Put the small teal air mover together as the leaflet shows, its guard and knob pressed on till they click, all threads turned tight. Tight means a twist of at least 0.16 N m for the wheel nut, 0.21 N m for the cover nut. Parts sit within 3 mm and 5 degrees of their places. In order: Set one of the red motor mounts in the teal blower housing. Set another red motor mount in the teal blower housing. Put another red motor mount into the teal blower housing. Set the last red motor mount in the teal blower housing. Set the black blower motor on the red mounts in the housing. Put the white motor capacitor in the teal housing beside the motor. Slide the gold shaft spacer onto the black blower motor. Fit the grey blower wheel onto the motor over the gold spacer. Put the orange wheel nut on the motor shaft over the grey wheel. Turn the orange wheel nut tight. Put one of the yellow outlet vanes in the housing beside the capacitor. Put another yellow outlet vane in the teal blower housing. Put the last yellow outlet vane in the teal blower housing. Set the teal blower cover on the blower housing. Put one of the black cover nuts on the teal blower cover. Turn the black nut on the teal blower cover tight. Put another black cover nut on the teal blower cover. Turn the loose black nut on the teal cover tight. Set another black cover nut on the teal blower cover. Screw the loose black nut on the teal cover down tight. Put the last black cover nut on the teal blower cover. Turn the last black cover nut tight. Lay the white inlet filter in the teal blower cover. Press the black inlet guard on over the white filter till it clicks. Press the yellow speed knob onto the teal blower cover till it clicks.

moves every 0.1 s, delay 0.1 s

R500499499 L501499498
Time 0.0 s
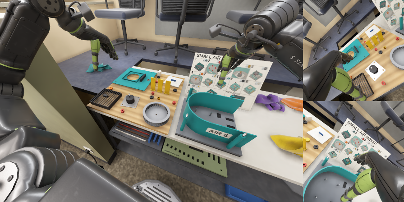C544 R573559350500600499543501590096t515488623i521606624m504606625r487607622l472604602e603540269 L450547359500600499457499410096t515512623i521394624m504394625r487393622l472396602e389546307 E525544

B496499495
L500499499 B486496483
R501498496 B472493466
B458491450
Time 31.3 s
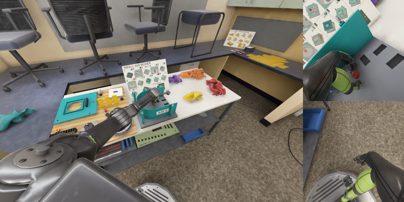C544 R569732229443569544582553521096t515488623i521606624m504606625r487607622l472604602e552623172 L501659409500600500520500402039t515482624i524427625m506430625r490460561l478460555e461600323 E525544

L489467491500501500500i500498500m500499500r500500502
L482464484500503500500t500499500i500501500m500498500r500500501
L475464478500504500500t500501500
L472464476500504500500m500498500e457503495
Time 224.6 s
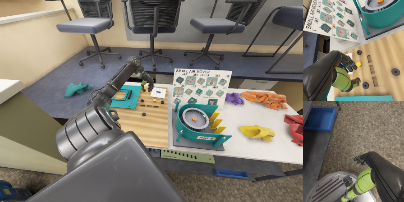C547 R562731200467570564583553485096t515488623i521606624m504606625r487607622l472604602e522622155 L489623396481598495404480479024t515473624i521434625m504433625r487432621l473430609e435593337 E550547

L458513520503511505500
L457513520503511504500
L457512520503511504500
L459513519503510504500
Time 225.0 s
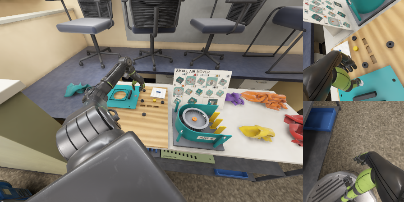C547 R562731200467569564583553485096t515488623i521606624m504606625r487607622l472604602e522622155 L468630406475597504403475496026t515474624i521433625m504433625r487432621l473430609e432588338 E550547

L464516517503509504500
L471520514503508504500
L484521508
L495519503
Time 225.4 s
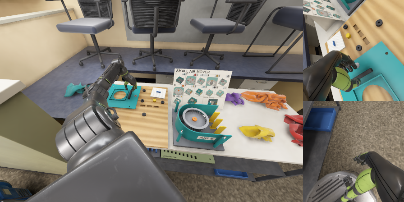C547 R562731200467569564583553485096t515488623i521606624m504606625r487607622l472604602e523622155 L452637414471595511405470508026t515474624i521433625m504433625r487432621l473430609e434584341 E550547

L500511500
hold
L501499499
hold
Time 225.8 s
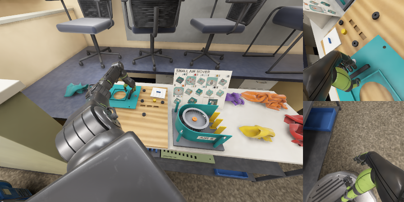C547 R562731200467569564583553485096t515488623i521606624m504606625r487607622l472604602e523622155 L450643415470595512405469509026t515474624i521433625m504433625r487432621l473430609e435586342 E550547

L502500500
L504507502500501500500
L505516504
L504519503500501501500
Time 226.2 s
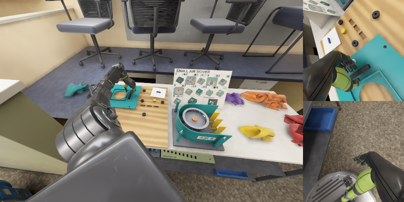C547 R562731200467569564583553485096t515488623i521606624m504606625r487607622l472604602e523622155 L451645416471595512405470509026t515474624i521433625m504433625r487432621l473430609e437586342 E550547

L503517501t500495500i500504500m500505500r500505500l500505500
L501512501
L501508500t500495500i500505500m500505500r500505500l500505500
L500504499t500496500i500505500m500505500r500505500l500505500
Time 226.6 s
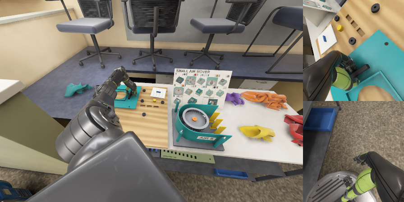C547 R562731200467570564583553485096t515488623i521606624m504606625r487607622l472604602e522622155 L451652416470595512405469510018t515470624i521436625m504437625r487437621l472434609e442587344 E550547

Lt500496500i500505500m500505500r500505500l500505500
Lt500495500i500504500m500505500r500505500l500505500
Lt501492498i499503499m500501499r500504500l500504500
Lt502478491i499510496m501505497
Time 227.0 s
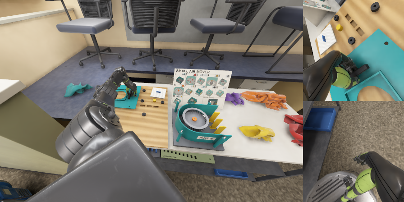C547 R562731200467569564583553485096t515488623i521606624m504606625r487607622l472604602e522622155 L451653416470595512405469510013t515468625i521440626m504441626r487442622l472440609e443587344 E550547

Lt504465482i499517492m501509495r501505498
Lt505463480i499519491m501511495r501506497
Lt505463480i499520491m500512495l500502500
Lt505463481
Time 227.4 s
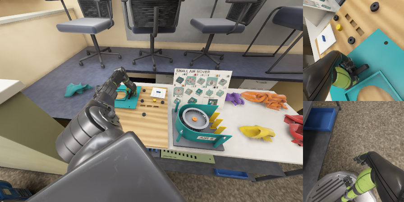C547 R562731200467570564583553485096t515488623i521606624m504606625r487607622l472604602e523622155 L451653416470595512405469510009t515465624i520441625m504441625r488442621l472442609e443587344 E550547

Lr501505498l500501500
Lm501511495
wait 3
L501498500
hold
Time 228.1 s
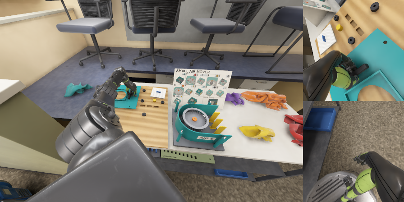C547 R562731200467570564583553485096t515488623i521606624m504606625r487607622l472604602e523622155 L451653416471595512405469510009t516465624i521441625m504441625r488443621l472443609e443587344 E550547

L502498499
hold
hold
hold
L501491499
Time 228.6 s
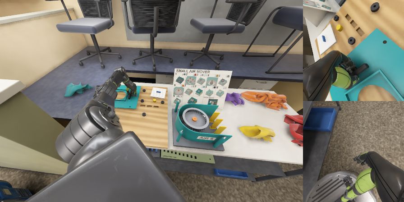C547 R562731200467570564583553485096t515488623i521606624m504606625r487607622l472604602e523622155 L452653416471595512405469510009t516465624i521441625m504441625r488443621l472443609e443587344 E550547

L501484498
L505477494
L512472485
L522472474t502464481r500502499
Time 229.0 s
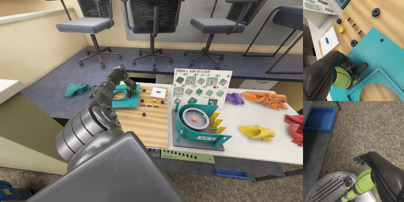C547 R562731200467570564583553485096t515488623i521606624m504606625r487607622l472604602e523622155 L453647414471595512405469510009t517465624i521440625m504441625r488445620l472443609e439587342 E550547

L530476464500500500500
L534479459
L535479459
L535478460
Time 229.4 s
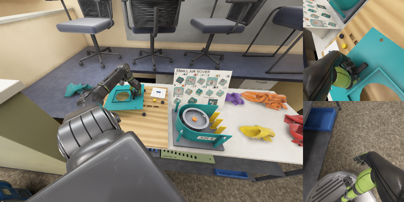C547 R563731200467569564583553485096t515488623i521606624m504606625r487607622l472604602e523622155 L465637400471595513405470510009t517465624i521440625m504441625r488445620l472443609e427590334 E550547

L535478460
L535478460500501500500t501464481r500501500e500509493
L536479461e503507497
L538479463e506503502
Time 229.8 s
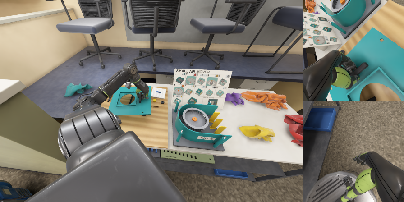C547 R562731200467570564583553485096t515488623i521606624m504606625r487607622l472604602e523622155 L480629383471595513405470511009t517465624i521440625m504441625r488444621l472443609e424594329 E550547

L540480464
L543481467
L544483469
L547484473500501501500
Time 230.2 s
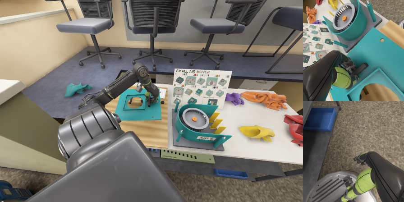C547 R562732200467569564583553485096t515488623i521606624m504606625r487607622l472604602e523622156 L496622368471595513405469510009t516465624i521440625m504441625r488444621l472443609e428595331 E550547

L549485476
L551486479e547509516
L553488482t500464481m500512494r500503499e549505516
L554490485e549499515
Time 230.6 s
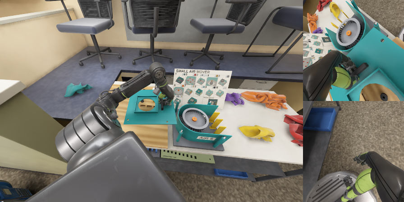C547 R562732200467570564583553485096t515488623i521606624m504606625r487607622l472604602e522622156 L517617359471595513406469511009t516465624i521440625m504441625r488444621l472443609e443596339 E550547

L554490486501501500500e552499511
L554490486
L554490487e553495505
L553490487e550489505
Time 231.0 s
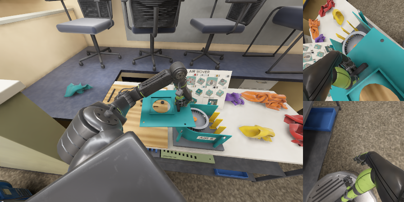C547 R562732200467570564583553485096t515488623i521606624m504606625r487607622l472604602e522622155 L540614353471595514406469512009t516465624i520440625m503441625r488444621l472443609e465597343 E550547

L552492487501501501500e549489500
L549496488
L543501490
L526511493
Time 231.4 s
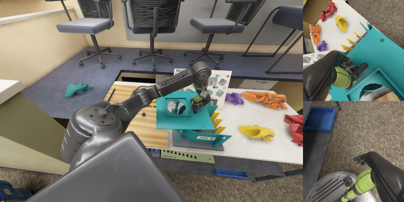C547 R562732200467569564583553485096t515488623i521606624m504606625r487607622l472604602e522622155 L561613349470594514406469512009t516465624i520440625m503441625r488444621l472443609e485593343 E550547

L508516497
L499512500
hold
hold
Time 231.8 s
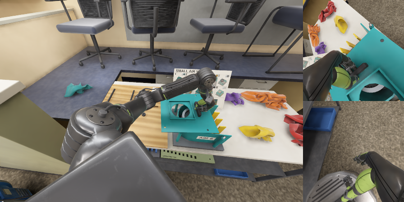C547 R562732200467569564583553485096t515488623i521606624m504606625r487607622l472604602e522622155 L566618348471595514406469512009t516465624i520440625m503441625r488444621l472443609e490594341 E550547

hold
hold
hold
L498497499t499464481
hold
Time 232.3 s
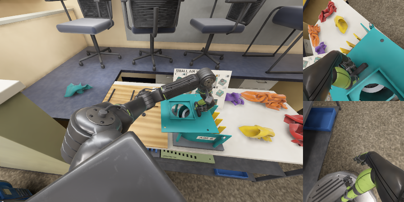C547 R562732200467569564583553485096t515488623i521606624m504606625r487607622l472604602e522622155 L566618348471595514406469512009t516465624i520440625m503441625r488444621l472443609e490594341 E550547

L498498499
hold
hold
hold
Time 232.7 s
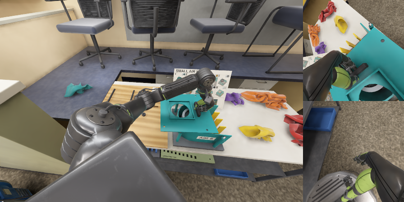C547 R562732200467569564583553485096t515488623i521606624m504606625r487607622l472604602e522622155 L565619348471595514406469512009t515465624i520440625m503441625r488444621l472443609e489594341 E550547

L508498497501500502500
L517498495501501502500
L529498491501502502500
L537499489501502502500
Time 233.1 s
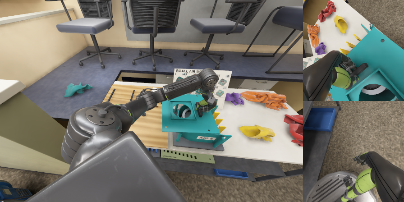C547 R562732200467569564583553485096t515488623i521606624m504606625r487607622l472604602e522622155 L568619347470594515406468512009t515465624i520440625m503441625r488444621l472443609e493594340 E550547

L539499488501502503500
L536498489
L527498491501501501500
L518499494501501501500
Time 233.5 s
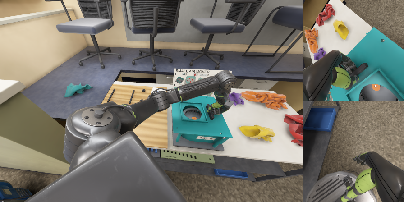C547 R562732200467569564583553485096t515488623i521606624m504606625r487607622l472604602e522622155 L583619343468593516407466515009t515465624i520440625m503441625r488444621l472443609e508589335 E550547

L509501497
L503503499
hold
L499500499
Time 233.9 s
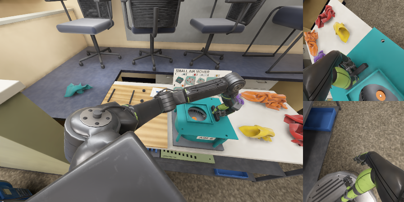C547 R562732200467569564583553485096t515488623i521606624m504606625r487607622l472604602e521622156 L590621341467593517408465515009t515465624i520440625m503441625r488444621l472443609e513587332 E550547

L499498499
hold
hold
L498496499501501500500
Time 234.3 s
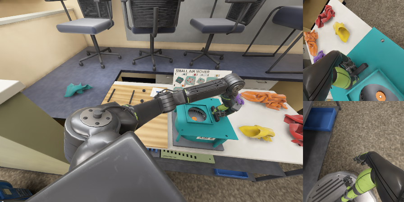C547 R562732200467569564583553485096t515488623i521606624m504606625r487607622l472604602e522622155 L590621341468593517407465515009t515465624i520440625m503441625r488444621l472443609e513587332 E550547

L497496499501501499500
L498499499
L499502500
L499503500
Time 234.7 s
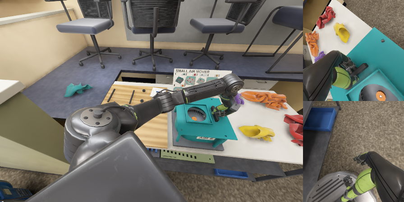C547 R562732200467569564583553485096t515488623i521606624m504606625r487607622l472604602e522622155 L590621341470594518407467516009t515465624i520440625m503441625r488444621l472443609e512588332 E550547

L499503499
L499503499
L499504499
L499504499
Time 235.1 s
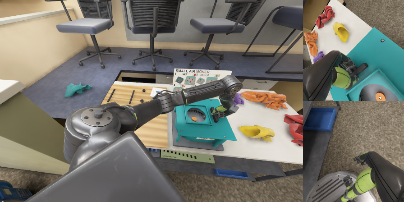C547 R562732200467569564583553485096t515488623i521606624m504606625r487607622l472604602e522622155 L590624341469594518407467516009t515465624i520440625m503441625r488444621l472443609e511589332 E550547

L499503499
L499503500
L499503500
L499502500
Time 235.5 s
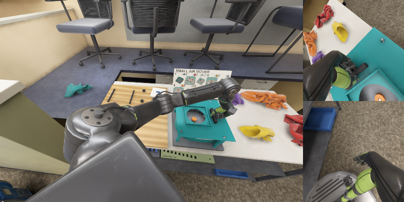C547 R562732200467569564583553485096t515488623i521606624m504606625r487607622l472604602e522622155 L590626341469594518407467516009t515465624i520440625m503441625r488444621l472443609e511590331 E550547

L499501499
hold
L499499499
L499498500
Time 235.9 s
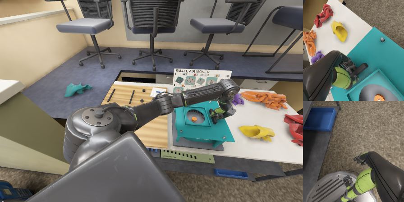C547 R562732200467569564583553485096t515488623i521606624m504606625r487607622l472604602e522622156 L590628341469594518407467516009t515465624i520440625m503441625r488444621l472443609e511591331 E550547

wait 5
L499499500500500499500t499481492i500511496m501506497r500501500
Lt500501500i500501500m500501500r500501500
Lt500502500i500498500m500498500r500498500l500498500
Lt500504500i500496500m500495500r500496500l500495500
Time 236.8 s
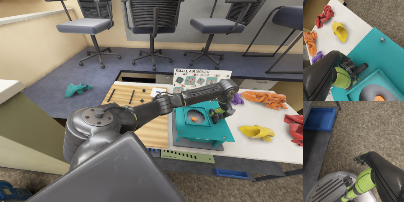C547 R562732200467569564583553485096t515488623i521606624m504606625r487607622l472604602e522622156 L590628341471594517407468516010t515466624i521440625m503441625r487443622l472443609e510591331 E550547

Lt500506500i500492500m500493500r500492500l500488500
Lt500507500i500491500r500491500
Lt500504500i500491501m501497500
Lt500501500i501492501m501499500
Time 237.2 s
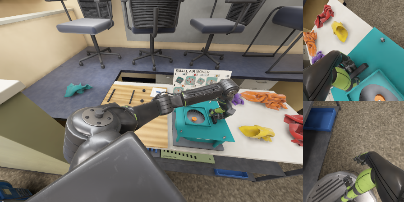C547 R562732200467569564583553485096t515488623i521606624m504606625r487607622l472604602e522622156 L590628341470594517407467516020t515471624i520436624m503435625r487438621l472436609e511591331 E550547

L499495500t500499500i501492501
L499486499
L496474502500499500500t500509500i500487500m500490500r500490500l500490500
L490463507500498499500i500496500
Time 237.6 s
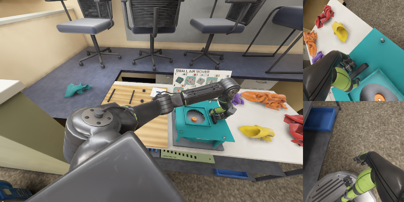C547 R562732200467569564583553485096t515488623i521606624m504606625r487607622l472604602e522622156 L590625341470594517407467516028t515473624i521427625m504434625r487433621l472431609e511590332 E550547

L479466517499495498500i500499500
L467479527498492496500
L460492533497490494500
L459497534497490494500
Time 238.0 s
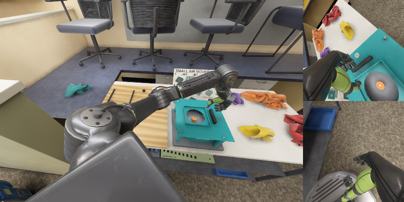C547 R562732200467569564583554485096t515488623i521606624m504606625r487607622l472604602e521622156 L582613348472595515405471509044t515482624i521423625m504424625r487423621l472421609e504588338 E550547

L464498530497491495500
L473499522498493497500
L484499513499496498500
L493499505
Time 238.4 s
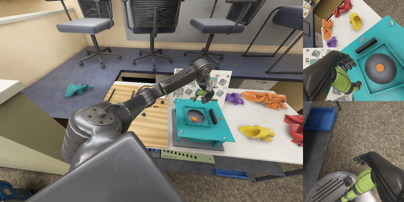C547 R562732200467569564583553485096t515488623i521606624m504606625r487607622l472604602e522622155 L568612359478597508402478499044t515482624i521423625m504424625r487423621l472421609e489592343 E550547

L498499501
L500499499
hold
hold
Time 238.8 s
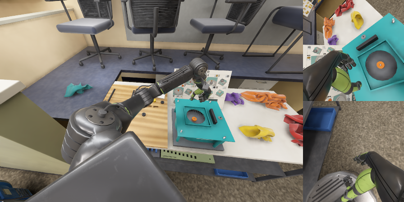C547 R562732200467569564583553485096t515488623i521606624m504606625r487607622l472604602e522622156 L565612361479597507402479497044t515482624i521423625m504424625r487423621l472421609e487592343 E550547

hold
Lt500503501i500496501m500498501r500501500
Lt500512502i501486502m501491502r500512496l501506500
Lt500522500i501480501m502480501r502532476l504525492
Lt500525498i502476498m502475500r503535456l507540470
Lt500519497m502479498r504522452l506532456
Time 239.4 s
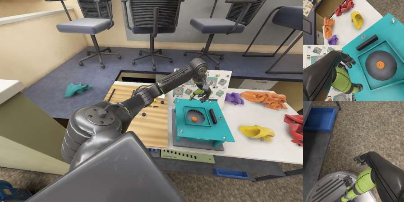C547 R562732200467569564583553485096t515488623i521606624m504606625r487607622l472604602e522622156 L566612361479597507402479497066t515493626i522410627m505415627r486438615l473430608e487592343 E550547

Lr502505470l504513461
Lr500500487l500501479
Lr500499497l500499493
Lr500500497l501500497
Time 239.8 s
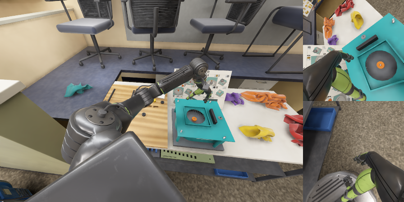C547 R562732200467569564583553485096t515488623i521606624m504606625r487607622l472604602e522622156 L566612361479597507402479497096t515512623i523395624m506394625r490459569l478461563e488592343 E550547

hold
hold
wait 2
L493501505500499499500t500486501i500509501m500510500
L486502511500497498500t500483501i500512501m500513500
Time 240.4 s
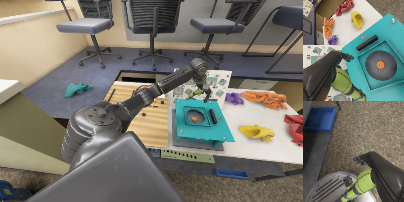C547 R562732200467569564583553485096t515488623i521606624m504606625r487607622l472604602e522622156 L566612361479597507402479497096t515512623i523395624m506394625r491459566l479461560e488592343 E550547

L477505518499496497500t500485501i500513500m500513500
L470506524499496496500t500488500i500511499m500513500
L464508529499495495500t500486500i500511500m500512500
L462508531499495495500i500513500m500512500
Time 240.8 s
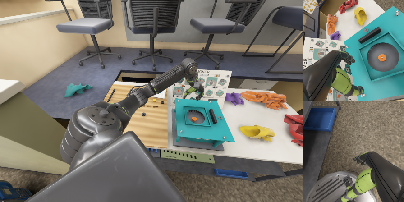C547 R562732200467569564583553485096t515488623i521606624m504606625r487607622l472604602e522622156 L557614368483598505402483492070t515495624i523410625m506409625r491459566l479461560e478594344 E550547

L461508531498495495500t500495500i500506500m500510500
L462508531498495495500t500497500i500505500m500505500
L462509531499494495500t500501500i501500500m500499500
L463510530499494495500t501492499i500505500m500502499r500500499l500499499
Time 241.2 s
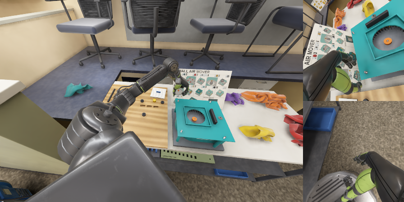C547 R562732200467569564583553485096t515488623i521606624m504606625r487607622l472604602e522622155 L543618380489599503402490486049t515484624i523420625m506421625r491459566l479461560e462594345 E550547

L464514529499494495500t500499500i500503500m500502500r499500500l500499500
L466520527499494495500t501492499i499504500m500505500r500500499l500500499
L473530521499496496500t500503501i500500501m500501501r500500501l500500501
L482539514500498498500i500499500
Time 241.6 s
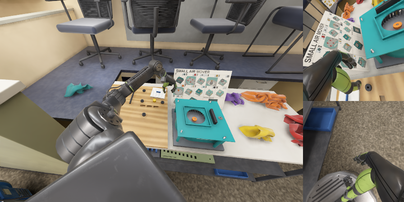C547 R562732200467569564583553485096t515488623i521606624m504606625r487607622l472604602e522622155 L526624394498600500403498476041t515480624i523424625m506424625r490459565l479461559e450595342 E550547

L492542507
L498540502
L501532499
L500523498
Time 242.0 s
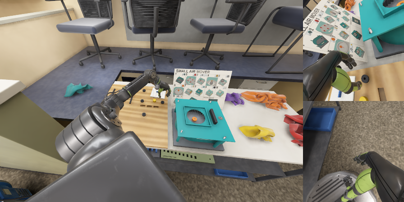C547 R562732200467570564583553485096t515488623i521606624m504606625r487607622l472604602e522622155 L521639398500600500403500475044t515483625i523424625m506424625r490459566l479461560e449599339 E550547

L500511499
hold
L501499499
hold
hold
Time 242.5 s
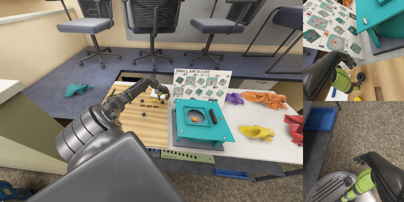C547 R562732200467570564583553485096t515488623i521606624m504606625r487607622l472604602e522622155 L521648398500600500403500475044t515483625i523423625m506424625r490459566l479461560e450601337 E550547

hold
L502499499
hold
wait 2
L500507500
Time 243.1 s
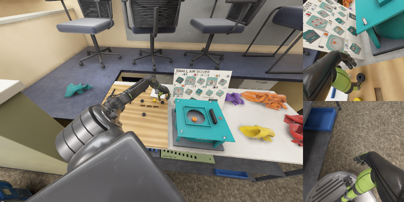C547 R562732200467570564583553485096t515488623i521606624m504606625r487607622l472604602e522622155 L521648398500600500403500475044t515483625i523423625m506424625r490459566l479461560e450602337 E550547

L498516501500501500500
L499518500
L500515500t500494500i500505500m500505500
L500512500
